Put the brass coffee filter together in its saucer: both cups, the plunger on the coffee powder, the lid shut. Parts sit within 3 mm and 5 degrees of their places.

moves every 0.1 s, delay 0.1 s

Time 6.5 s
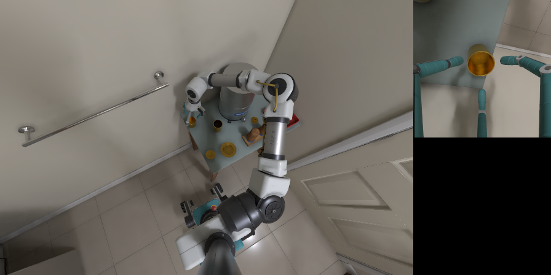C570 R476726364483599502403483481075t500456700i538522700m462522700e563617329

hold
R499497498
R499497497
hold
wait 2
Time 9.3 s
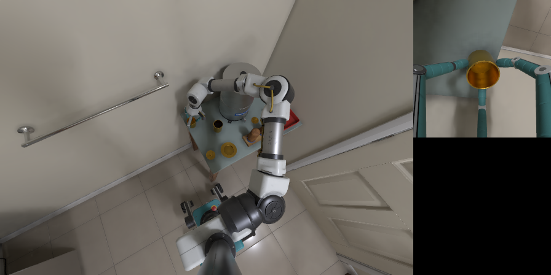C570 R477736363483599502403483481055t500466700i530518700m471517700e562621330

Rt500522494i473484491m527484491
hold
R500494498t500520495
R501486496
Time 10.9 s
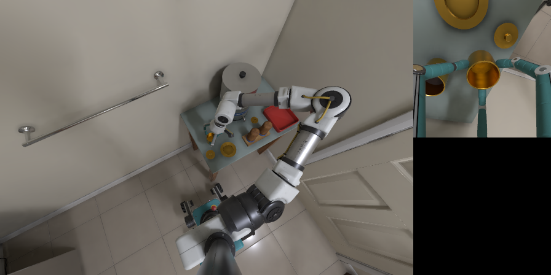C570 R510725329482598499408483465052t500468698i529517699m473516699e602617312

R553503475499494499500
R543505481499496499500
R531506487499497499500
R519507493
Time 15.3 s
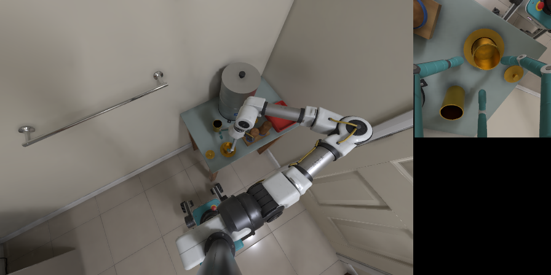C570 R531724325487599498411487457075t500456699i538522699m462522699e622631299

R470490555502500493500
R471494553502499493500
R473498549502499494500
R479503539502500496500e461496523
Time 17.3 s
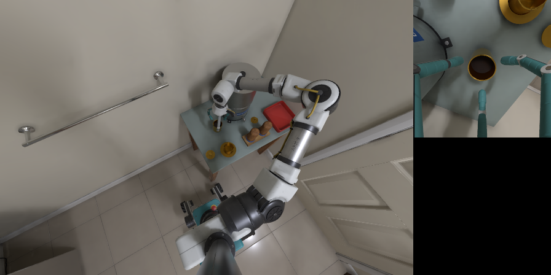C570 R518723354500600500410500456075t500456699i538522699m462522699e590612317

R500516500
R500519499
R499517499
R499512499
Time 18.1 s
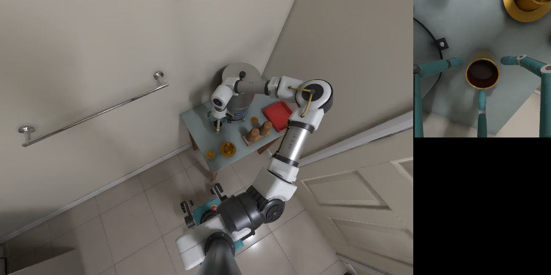C570 R518731354500600500410500456075t500456699i538522699m462522699e588615320

Rt500503500i498498500m502498500
Rt500505500i496497500m504497500
Rt500505500
Rt500505500i496498500m504498500
Rt500505500i496498500m504498500
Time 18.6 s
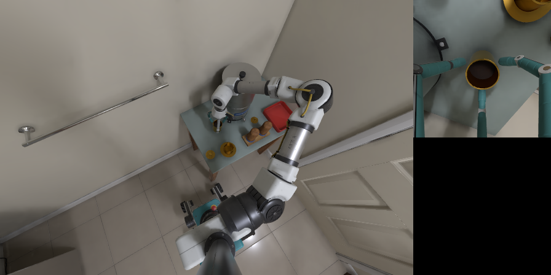C570 R518731354500600500410500456066t500461700i534520699m465520699e588615320

Rt500505500i496498500m504498500
Rt500505500i496498500m504498500
Rt500505500i496498500m504498500
Rt500499500i501500500m504498500
Rt500504499i496497499m504498499
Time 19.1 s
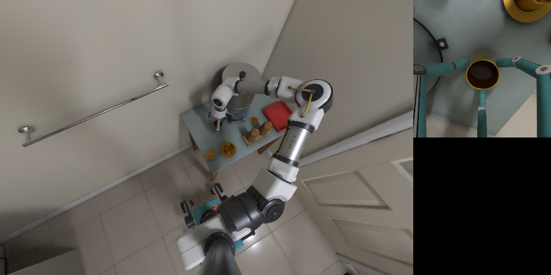C570 R518731354500600500410500456056t500467700i530518700m470517700e588615320

Rt500512497i486491497m514492497
Rt500521495i475486493m522487493
R500498498t500522494i472484492m526485492
R500492497
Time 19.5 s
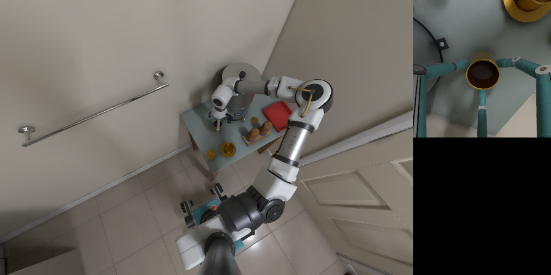C570 R518731354500600500410500456052t500469699i529518699m472516699e588615320

R502483494i473482492m525485492
R505473485i473482491
R510466475e526493482
R515462464
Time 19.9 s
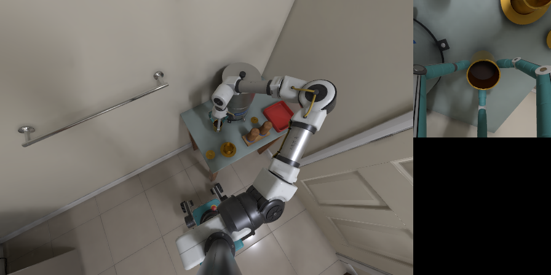C570 R518727353500600500410500456052t500470699i529518699m472516699e590613318

R519462456
R521465449
R522470446
R522477448e540512472
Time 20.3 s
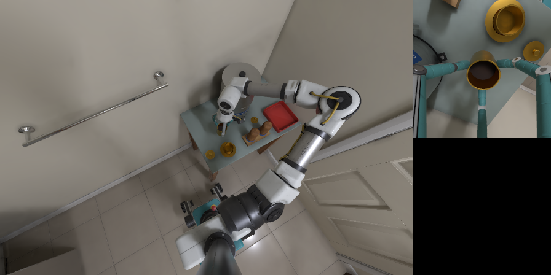C570 R524715340499600501410500456052t500470699i529518699m472516699e602610309

R520483452
R517491460t500519495i474481491m526486491
R513497468
R508503478
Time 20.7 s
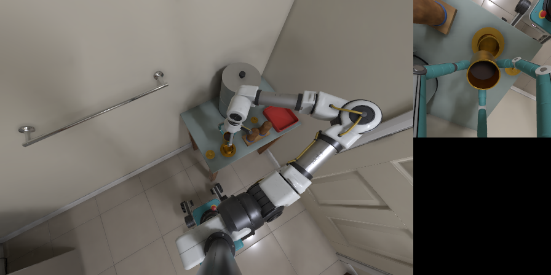C570 R531709324499600501410500456052t500470699i529518699m473516699e614614300

R504505486
R502504493
Rt500520495i473484491m524486492
hold
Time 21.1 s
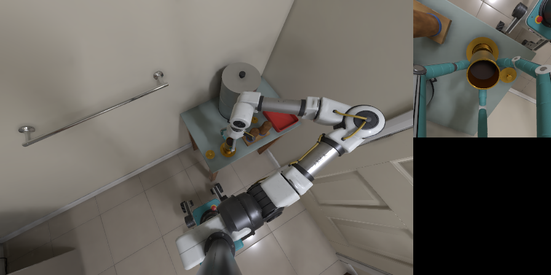C570 R533711318500600500410500456052t500469699i530517699m473517699e617617298

hold
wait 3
R498499500
hold
hold
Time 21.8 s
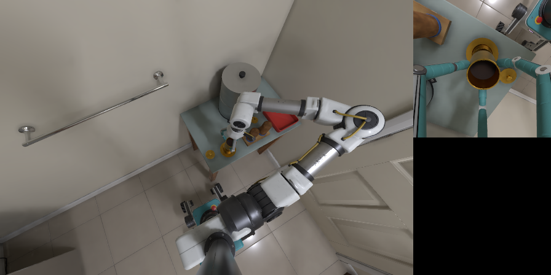C570 R533711318500600500410500456052t500469699i530518699m473517699e617617298

hold
hold
R500502499
R501507499499500501500
R501511499
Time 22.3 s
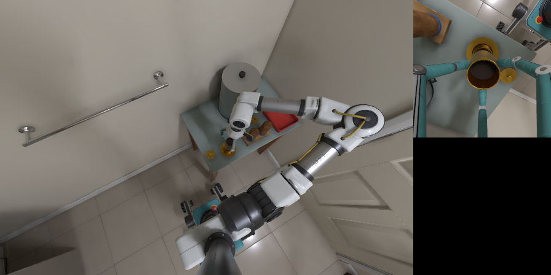C570 R533712318500600500410500456052t500469699i530518699m473517699e616617298

R500512499
R500512499
R499510499
R500508499
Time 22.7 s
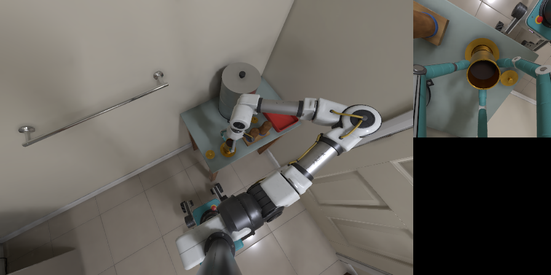C570 R533716318499600499410499456052t500469699i530518699m473517699e617619299

R499507499
R500505498
R499503498
R499501499t501519495i473483491m524485492
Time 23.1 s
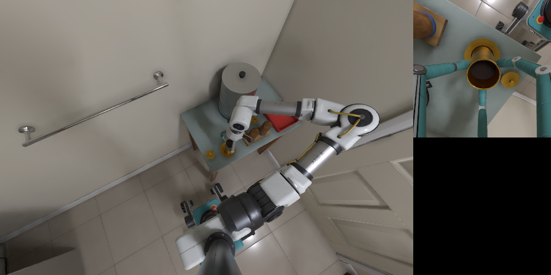C570 R533719318499600499410499456052t500469699i530518699m473517699e616619300

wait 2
R500499499t501515497i479487494m518489495
Rt500505499i493496499m506496499
R500498499t500499500i501500500m500501500
R499496499t500499500i501500500m499501500
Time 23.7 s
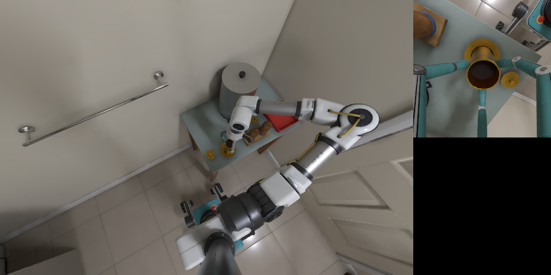C570 R533719319499600499410499456053t500469699i530518699m472516699e616619300

R499489499t500498500i501500500m499501500
R500481499t500498500i502501500m498501500
R502473502500498500500t500494500i505503500m495502500e511507491
R507469507500495500500i504502500m495502500
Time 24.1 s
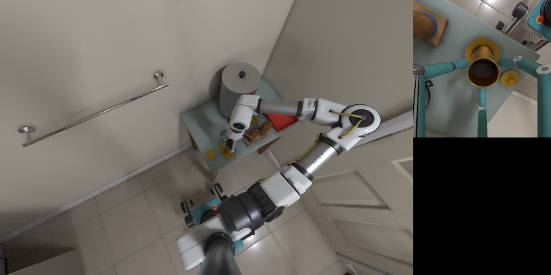C570 R533716318499600499410499456058t500466699i532519699m471518699e617619299

R518470519500490500500t500496500i501501500
R529474531501486500500
R537481540501482500500
R541487545501479499500t500499501i500499500
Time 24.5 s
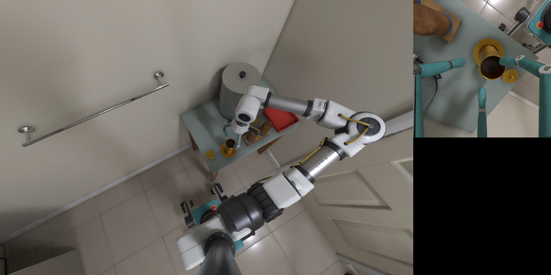C570 R539706324499600499415498448067t500461699i535521699m466520699e623624294

R541493545500477499500
R540496544501476499500
R539499542501476499500
R539501542501476499500
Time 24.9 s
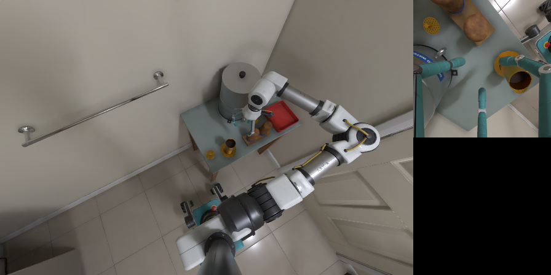C570 R552703339498600499431498428068t500460700i535520699m466520699e628636291

R539504541501476498500
R539508542501476499500
R539514542502476499500
R539521542502477499500e499505503
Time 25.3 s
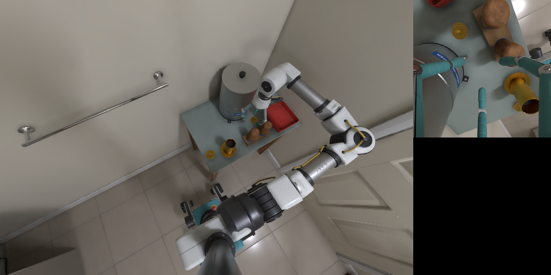C570 R566705354499600499453498412068t500460700i535520699m466520699e629640291

R534531537502479499500e497505506
R527539530501482499500
R517548519501487499500
R509553509501491499500
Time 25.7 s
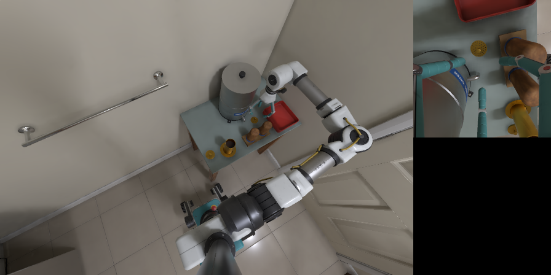C570 R578715367499600499476499403068t500460700i535520699m466520699e628641293

R503548502
R501536499
R499520498
R499509498
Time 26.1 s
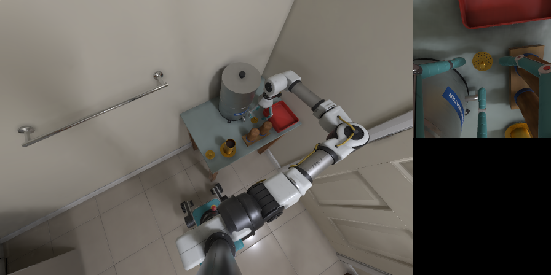C570 R580731369500600499484499401068t500460700i535520699m466520699e627642294

hold
hold
hold
hold
hold
